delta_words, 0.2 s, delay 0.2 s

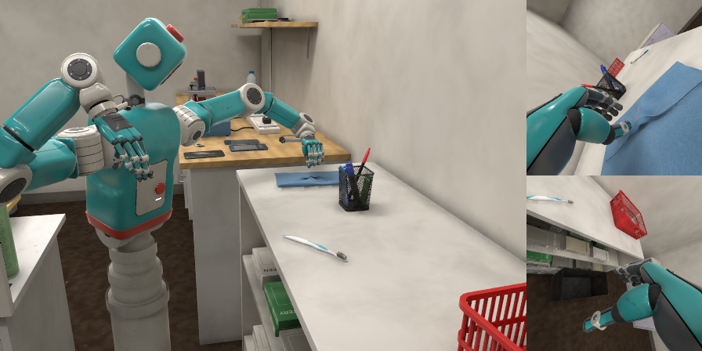R -214 215 681, 0 100 0, 83 0 -56, 63, tips 10 -8 81, 14 69 82, 3 70 83, -8 70 80, -19 69 68. L 133 363 1198, 6 86 -51, -20 51 84, 15, tips 10 -19 82, 14 -43 83, 3 -43 83, -9 -44 81, -18 -44 72. Camera 409, 0 32 95, 100 0 0

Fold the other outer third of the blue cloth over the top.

R right 0 L left 2 up 13 away 2 tipaway 5 ccw 21 tipleft 11 open 3t500502500i500499500m500499500r500499500l500499500
